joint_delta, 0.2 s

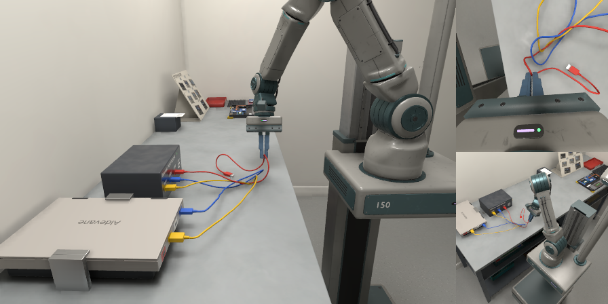R joints 86 27 -41 127 45 52 -154, -63 -341 73, 33 -3 -94, -9 -100 0, 3. Torso joints 533. Base. Camera 841 -433 398, -94 -2 -33, -1 100 -3

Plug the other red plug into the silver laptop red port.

R484516512534540461461497 B500500500
